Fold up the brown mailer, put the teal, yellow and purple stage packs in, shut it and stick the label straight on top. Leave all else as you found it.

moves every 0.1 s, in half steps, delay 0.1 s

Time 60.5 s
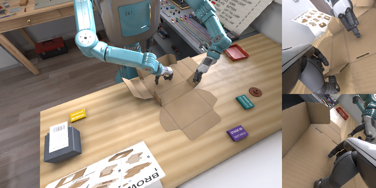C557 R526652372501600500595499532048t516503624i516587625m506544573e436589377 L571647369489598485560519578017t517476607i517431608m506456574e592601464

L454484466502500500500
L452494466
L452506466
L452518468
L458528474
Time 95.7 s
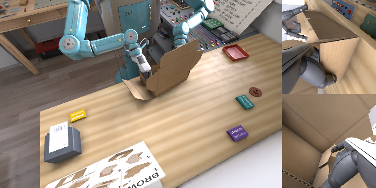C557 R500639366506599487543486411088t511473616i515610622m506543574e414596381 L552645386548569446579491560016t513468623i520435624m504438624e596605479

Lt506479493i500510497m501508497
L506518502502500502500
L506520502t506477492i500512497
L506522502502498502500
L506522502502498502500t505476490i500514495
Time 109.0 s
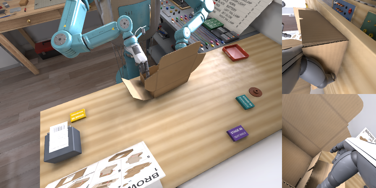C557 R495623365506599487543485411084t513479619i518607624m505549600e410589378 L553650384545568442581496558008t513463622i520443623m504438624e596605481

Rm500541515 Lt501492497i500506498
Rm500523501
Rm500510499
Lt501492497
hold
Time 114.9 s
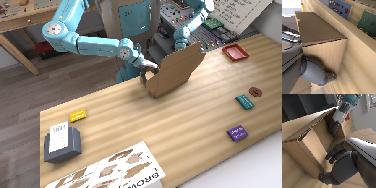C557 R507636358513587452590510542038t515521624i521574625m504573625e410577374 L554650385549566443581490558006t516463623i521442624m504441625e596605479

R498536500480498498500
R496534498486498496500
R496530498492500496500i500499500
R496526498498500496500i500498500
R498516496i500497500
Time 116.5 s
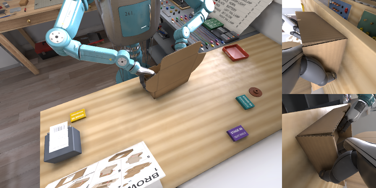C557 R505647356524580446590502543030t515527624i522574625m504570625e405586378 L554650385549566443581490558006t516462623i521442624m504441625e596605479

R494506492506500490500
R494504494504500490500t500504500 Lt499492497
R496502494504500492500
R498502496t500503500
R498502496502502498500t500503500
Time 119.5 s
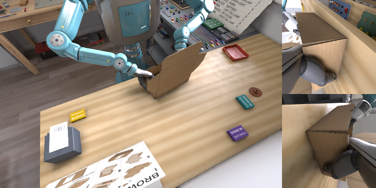C557 R504649354528571436590503543004t515542622i520560623m504561624e402591381 L554650385549566443581490558006t516463623i521442624m504442625e596605480

R506518504488500498500
R504522502i500485494
R504526502494498498500 Lm500501499
Lt500491497
hold
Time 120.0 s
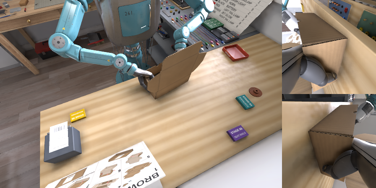C557 R505649355529567432590504543004t515541622i520559623m504561624e401595383 L554650385549566443581490558006t516464623i521443624m504442625e596605480

L502514500494502494500
hold
hold
R502528502t504524488i500489496m500493497 Lt500493498i500502499
R504530502t501509497i500496499m500498499 Lt500498500i500501500
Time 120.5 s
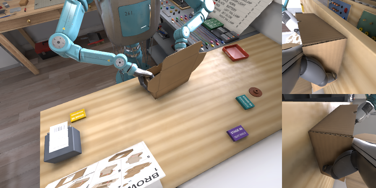C557 R505649355529567432590504543004t515541622i520559623m504561624e401595383 L554650385549566443581490558006t516464623i521443624m504442624e596605480

Rt500499500i500501500m500501500 Lt500501500i500499500m500499500
Rt501499500i500502500 Lt500501500i500498500m500498500
R502526502t501500499i500503500m500503500 Lt500501499i500497500m500497500
R500522500494500498500t502500499i500503500m500503500 Lt500501499i500497500m500497500
R502508498496498500500t502495499i500507501m500507500 L506508496496498502500t500506500i500494501m500493501
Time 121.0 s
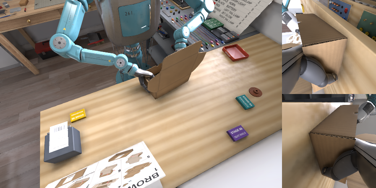C557 R505650355529568433590504543012t513536623i520562623m504563624e402595383 L554650385549566442581490557012t516467623i521440624m504440624e596605480

R506494496498496502500t502484500i500515502m500512501 L508502492496496508500t499514501i500487501m500488501
R508488494500498500500t502474500i501520502m500517501 L508494492496496506500t499522500i500482501m500483500
R506484496502500500500t502468500i501523502m500519501 L506488496500498504500t500527499i500480501m500482500
R502474498512500506500t500479501i501520501m500517501 L504470496510498508500t500530497i500480500m500481500
R502458496522500512500t499491501i500511501m500510501 L502454496520498514500t500520499i500481500m500481500
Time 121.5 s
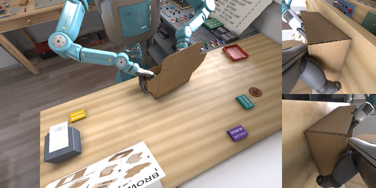C557 R506647355528571435590505544061t516508623i521586625m504583625e403592381 L555648384545570445581495559057t515491624i521419626m504420625e597604480

R502442494532502516500i500503500m500504500e524410464 L504438496528498520500t500511501i500481500m500481500
R502430494536504518500i500498500 L504428496532498524500t500504502i500488500
R502424494538502518500t500501500i500496500 L504424494534498524500
R498428496538502518500 L506428500534496526500
R476440496536510512500 L520434528530486530500
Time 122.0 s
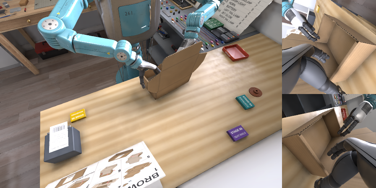C557 R506631354515590459590505544071t515504624i521590626m504589625e409572373 L555631384531589467580494559095t515508624i521398625m504399625e602590471

R450454498534520506500 L538446560526474532500
R434464492530526504500 L556460574522464532500
R430472486528528504500e448482514 L570474572518456528500
R430482478524532502500e448484516 L580486566512452522500
R430488472520536502500 L586496560510450516500
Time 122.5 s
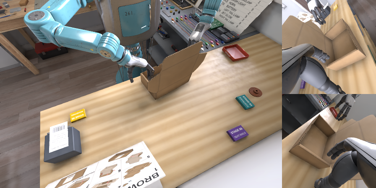C557 R489620352504599486597499522070t515504624i521589626m504589625e398564376 L570619402509599492556501583095t515508624i521398625m504399625e610578490

R430494466516536502500 L592500552508448514500
R432500462512538500500 L596504544504446510500
R434504460510538500500 L600506534502446506500
R436506458510538502500 L600508526502446504500
R438508452508540502500 L602510518502448502500
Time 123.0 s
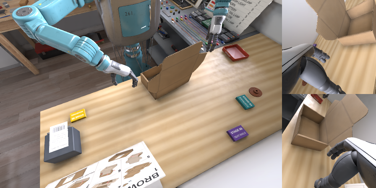C557 R473619343501600496600499491070t515504624i521589626m504589625e388564381 L593620413502600498515502599095t515508624i521398625m504399625e610569507

R440510450504540500500e472492518 L604512514500448502500
R442512448502540500500 L604512512500448500500
R444512446502540500500 L604510514500446500500
R448516444500540500500 L604512512500446500500
R448516444500540500500 L604510512498448498500
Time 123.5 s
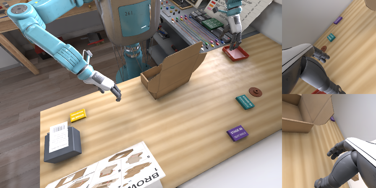C557 R457622329500600500589500455070t515504624i521589626m504589625e382563385 L620623417500600499466501594095t515508624i521398625m504399625e609565512

R448516444500540500500 L602510512500448498500
R452514448498536502500 L596510512500450500500
R470508468498524502500 L560508506500468500500
R490504488
hold
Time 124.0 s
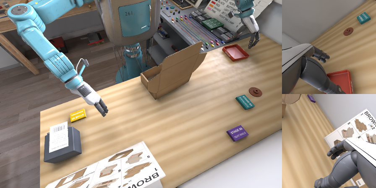C557 R446625318500600500572500431070t515504624i521589626m504589625e380564386 L642625420500600499433501574095t515508624i521398625m504399625e610568509

hold
L500500500
hold
R502498502
hold
R500500502
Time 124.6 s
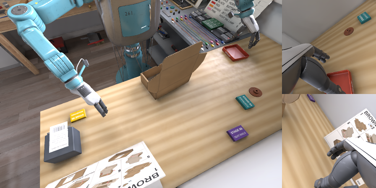C557 R446625318500600500573500431070t515504624i521589626m504589625e380564386 L642625420501600499433501575095t515508624i521398625m504399625e610568509

hold
hold
R500500500
B502502496
B507506485
B515512469
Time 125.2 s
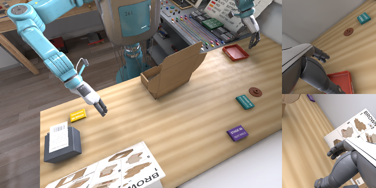C557 R445625318500600500572500431070t515504624i521589626m504589625e380564386 L642625418501600499434501575095t515508624i521398625m504399625e610568509

B523518454
B529522443
B533524435
B534525432
B533525434
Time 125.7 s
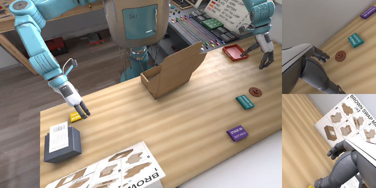C557 R424625317500600500554500416070t515504624i521589626m504589625e376564399 L638625369501600499453501588095t515508624i521398625m504399625e628568464

B530523440
B525519450
B518514463
B510508478
hold
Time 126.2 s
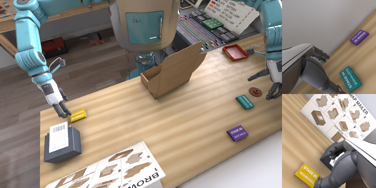C557 R408625320500600500539500408070t515504624i521589626m504589625e375564408 L628625334500600499469501595095t515508624i521398625m504399625e634568430

hold
hold
hold
hold
hold
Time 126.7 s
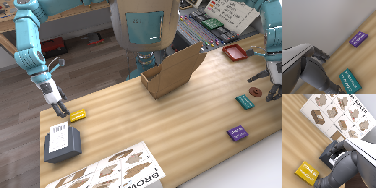C557 R408625320500600500539500408070t515504624i521589626m504589625e374564408 L628625335500600499469501595095t515508624i521398625m504399625e634568430

R508516502494500516500t500502500i500501499m500498500 L502514500t500498500m500502500
R514534504488502532500t500504500i500498499m500496500 L504532498502502500500t500497500i500503500m500503500
R520558504484502538500i500497500m500497500 L504558496
R518576504484500538500t500508500i500496500m500497500 L502578496m500501500
R514582502488500526500t500501500i500499500m500499500 L500586498t500495501i500501501m500502501
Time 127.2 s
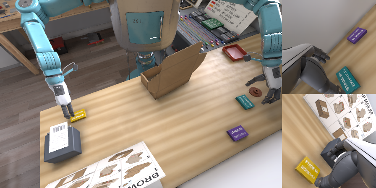C557 R410634320478597492538501408064t515507624i521587625m504586625e375566407 L629634334500600500470500595089t515505624i521401626m504401625e634570429

R508578500492500514500i500499500 L500584500t499500500i500501500m501500500
R502562500 L500568500t500501500i500501500
R498546502 L500548500i500501499
R500526500 L500526500500502500500t500501500i500495498
R500512500500500502500 L500512500i500494498m499500500
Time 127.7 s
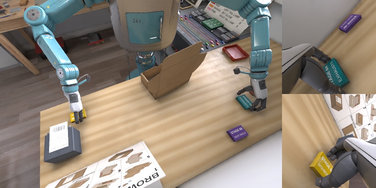C557 R411651320469594487538500408062t515508624i521586625m504586625e379574403 L629651334500600500470500595086t515505625i521405627m505401625e631578426

R500504500 L502504500500500500500i500494498
Li500495498
Li500494497
Ri501500500 Li500493496
hold
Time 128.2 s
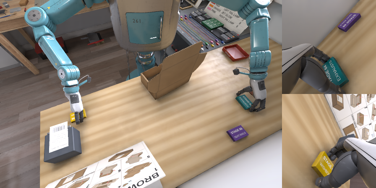C557 R411652320468594487538500408062t515508624i521586625m504586625e379575403 L629652334500600500470500595088t515505625i521403627m504401625e631579425

Li500499497
R500502500 Li500502500
L500500502
Ri501501500 Li500502502m501501501
L500500500m501501500
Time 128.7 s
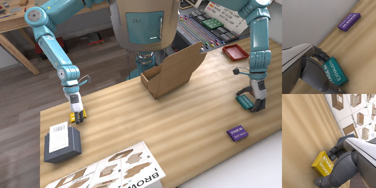C557 R411652320468594487538500408062t515508624i521586625m504586625e379575403 L629652335500600500470500595089t515505625i521401625m504401625e631579426

hold
hold
Rt500506500i500494500m500494500 Lt500495500i500505500m500505500
Rt500511500i500489500m500489500 Lt500490500i500511500m499510500
Rt500512500i500488500m500488500 Lt500490500i500511500m499512500
Rt500511500i500488500m500488500 Lt500490499i500510499m500512500
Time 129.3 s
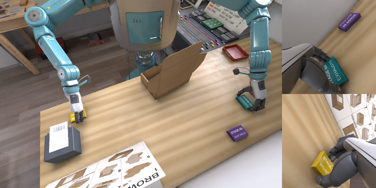C557 R411652320468594487538500408050t515515624i521580625m504578625e379575403 L629652334500600500470500595075t515498625i521409626m504408625e631579426

Rt500499500i500499500m500499500 Lt500499500i501500500m501500500
Rt500507499i500498500m500498499 Lt500491501i500503501m500501500
Rt501515497i500494499m500497498 Lt500483501i500507501m500502500
Rt501520496i500491498m501494498 Lt501481500i499511500m500505500
Rt501518497i500490498 Lt501482499i500512499m500507499
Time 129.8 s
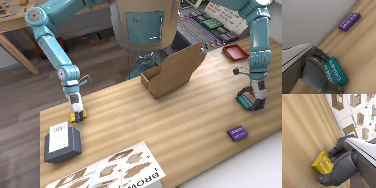C557 R411652320468594487538500408046t515517624i521577625m504577625e379575403 L629652335500600500470500595070t515496625i521411626m504410625e631579426

Rt501518497i500487498m501491498
Li500512500
hold
Rm500491498
R500498502 L500496500
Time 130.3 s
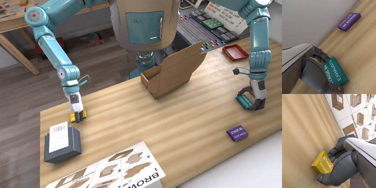C557 R411652320468594487538500408045t515517624i521577625m504577625e379575403 L629652334500600500470500595070t515496625i521411625m504411625e631579426

R500490502 L500486500
R500474502e494482502 L494464508500506500500
R504456504e490474506 L486434526500516502500
R508448510e488474510 L476418546500526502500
R510448512 L466420562500536502500
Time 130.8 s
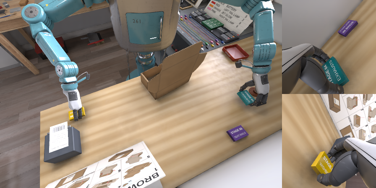C557 R412645321468594487538500408045t515517624i521576625m504576625e378572404 L627642338500600500478500597070t515496625i521411626m504411625e633574429

R510450512 L458428570500542502500
R516450510 L454430572502544504500
R520450512 L452430572502544504500
R524454512 L452432572502544504500
R530458514 L448432570504544506500e490444554
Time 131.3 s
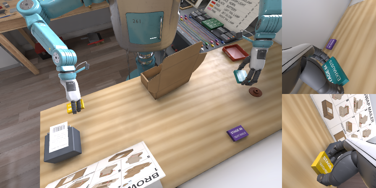C557 R416632325468594487538500408045t515517624i521576625m504576625e376567406 L615623356498600500516500599070t515496625i521411626m504411625e636553445

R534460514 L444434568504544506500e488460550
R538464514500498500500 L440438568504542504500e488474550
R542472518500496500500 L436440566506542504500e490482544
R544478518500494500500 L430444564508542504500
R546486520500492500500 L424448560508542504500
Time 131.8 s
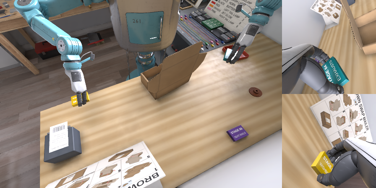C557 R426622329468594486540500408045t515517624i521576625m504576625e376564405 L599606375496600505552498585070t515496625i521411626m504411625e632542459

R548494522502492500500 L416458554508540504500
R550498522502490498500 L408468548510540502500
R550500520500490500500 L400482536514538500500
R550500520500490500500e514496480 L394498522514532498500
R550500520500490500500 L394518506512526496500
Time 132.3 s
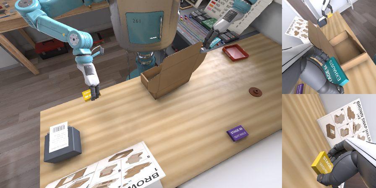C557 R439621335470594484548500412045t515517624i521576625m504576625e379564401 L576597387499599515578491562070t515496625i521411626m504411625e633544456

R550500520500490500500 L396532492510520496500
R550502522500490500500 L400544480508512496500e474636348
R550500522500490500500 L406552474502504496500e452614370
R548500522500490498500 L412560474496498496500e448590402
R548500522500490500500 L418570476492494500500
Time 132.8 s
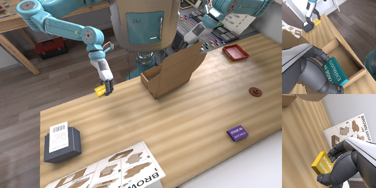C557 R452621340471594481556500417045t515517624i521576625m504576625e384565395 L550608384506598521585484551070t515496625i521411626m504411625e630574420

R550500522500490500500 L426576476486490502500
R550500522500490500500 L434582476482484504500
R538500518500492500500 L440586476480482504500
R518500508 L444590476480480506500
L454596480482482506500
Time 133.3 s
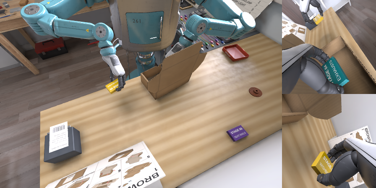C557 R464621345473594478562500422045t515517624i521576625m504576625e390566389 L531629376503600508577493563070t515496625i521411626m504411625e617594408

L472604488486488504500
R500498500 L488590494492494502500
L498560500
L502532500498500500500
L502516500
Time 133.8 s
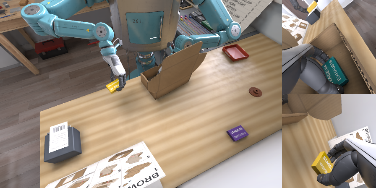C557 R464621345473594478562500422045t515517624i521576625m504576625e390566389 L525650373500600500572500569070t515496624i521411626m504411625e611607415

hold
L500502500
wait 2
Lt501491500i499506500m500503500
Lt500499500i500500501m500500501
Lt500501500i500499500m500499500
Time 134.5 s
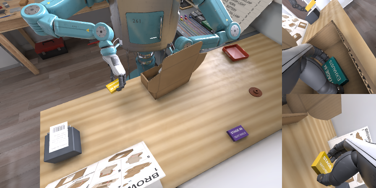C557 R464621345473594478562500422045t515517624i521576625m504576625e390566389 L525651373500600500572500569070t516497624i521411626m504411625e611608415

Lt500501500i500498500m500498500
Lt500502500i500498499m500498499
Lt500502500i500497500m500497500
Rt500520496i500489498 Lt500503500i500497500m500496500
hold
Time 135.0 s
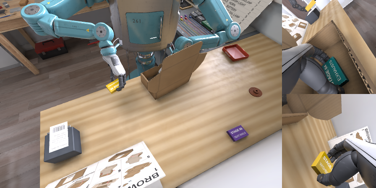C557 R464621345473594478562500422045t515517624i521576625m504576625e390566389 L525652373500600500572500569077t515500624i521407625m504408625e611608415

Li500499500
hold
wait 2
L500496500
L500490500
L502464502500502500500
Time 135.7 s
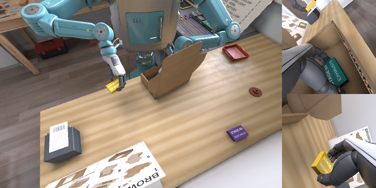C557 R464621345473594478562500422045t515517624i522576625m504576625e390566389 L525651373500600500572500569081t515502624i521406626m504405625e611608415

L508424504502504498500
R500500500 L520402510508510496500i500499500
L536402518516516494500
L550408526520520492500
L558410528522522492500
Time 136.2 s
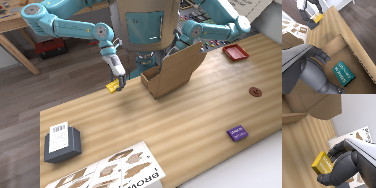C557 R464621345473594478562500422045t515517624i522576625m504576625e390566389 L531630376503600507578493562081t515502624i521405626m504405625e615598410

Rt502519496 L564414528520520494500
L572418526516516498500
L578424526512512500500
L584430526508506502500
R522500510500498500500 L590438524502502504500
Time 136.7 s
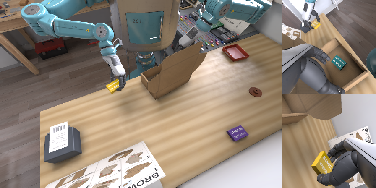C557 R464621345473594478562500422045t516517624i522576625m504576625e390566389 L550608384508598519586484549081t515502624i521405626m504405625e627579415

R562502530e548504462 L596444522498496508500
R592504546500496500500e576508446 L600454508492486508500e520360652
R602504550500496500500e592512444 L602464488486476508500e494378636
R600506550500496500500e600516450 L594480460484466506500
R600506548500496500500e606516458 L582498434486460504500
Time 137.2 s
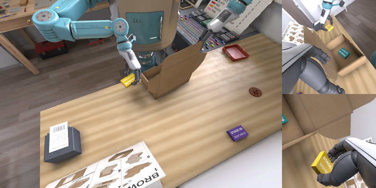C557 R486622356474594478565500424045t516517624i522576625m504576625e410569377 L577596384499599510578495563081t515502624i521405626m504405625e634545453

R600506548500496500500e608516466 L568516418490456502500
R600504548500496500500e612516476 L556526408492454500500
R600504548500496500500e612516484 L542530404492456498500
R600506548500496500500e612516494 L534534402492456498500
R592522544500496500500e602526506 L528538398492456498500
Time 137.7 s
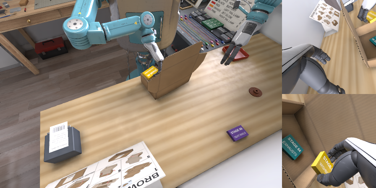C557 R513624369474594477567500426045t516517624i522576625m504576625e440573371 L592602359496600502547500588081t515502624i521405626m504405625e636551445

R580546536500496498500e580562520 L524540398494456498500
R560574524e550598534 L520542398496456496500
R536596512e522614544 L516542396496456496500
R518588504e502594542 L514540396494456498500
R504560500e494560530 L512542396494456498500
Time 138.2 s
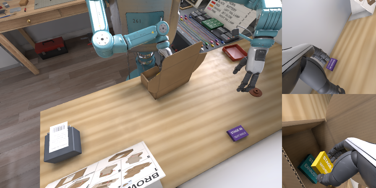C557 R527642375475594477568500427045t516517624i522576625m504576625e453595380 L598613332497600497509503600081t515502624i521405626m504405625e632574423

R498532498e492532518 L512544396496456496500
R498516498e494522512 L510544396496458496500
Re496516508 L508544396496458496500
R500502500 L508544396496456496500
L504534420494466498500
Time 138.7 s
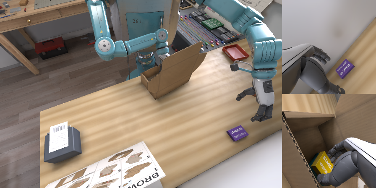C557 R527647375475594476568500427045t516517624i522576625m504576625e452601383 L602623308501600495475505597081t515502624i521405626m504405625e619586405

L498518460496482498500
hold
hold
hold
hold
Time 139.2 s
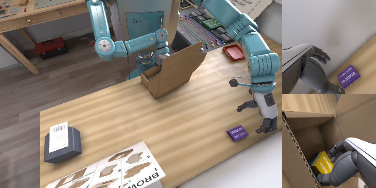C557 R527647374475594476568500427045t516517624i522576625m504576625e452601383 L602626300503600494463507593081t515502624i521405626m504405625e611589396

hold
R498500502 L498498500
hold
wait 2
R500502500t500510499i500494499m500496499 L504516494t500494500i500505500m500506500
R500504500t499500500i500499500m500499500e500512508 L506534490t500489500i500510500m500511500
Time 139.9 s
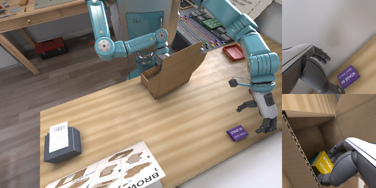C557 R527647375476594476568500427045t516517624i522576625m504576625e451601383 L602626300503600493463507593081t515502624i521405626m504405625e611589396

Rt500499500i500501500m500501500e498512510 L504550486t500496500i500501500m500501500
Rt500499500i500502500m500502500 L500560482t500490500i500505500m500503500
R498492500t501499500i500503500m500503500 L500564482t499497500m500503500
R498478500t500498500i500503500m500503500e502504502 L500560484t500496500i500504500
R498444498t500496500i500504500m500504500 L502552488t500501500i500499500m500500501
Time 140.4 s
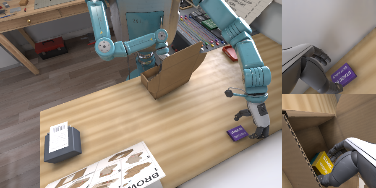C557 R527646375475594476568500427050t516514624i522579625m504579626e451603384 L603641295502600494463507593062t515490624i521414626m504414625e604593393

R496414496t500497500e506464478 L502544494t500492500i500504500m500501500
R488402492500496502500e500442466 L502536498t499500500i500501500m500501500
R474408488500494502500e482424458 L500528500t500496500i500502500
R448428480502486500500e440426458 L500518500t500503500
R432448474502480498500e408446472 L500508500i500501500m500501500
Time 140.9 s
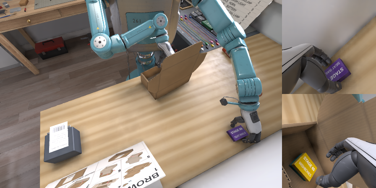C557 R524626373476594476570500429056t516511624i522582625m504582625e450592378 L603651294502600494463507593057t515488625i521416626m504415625e601596392

R450474480502484500500 Lt500503500
R482492492 L500502500
L502502500
hold
hold
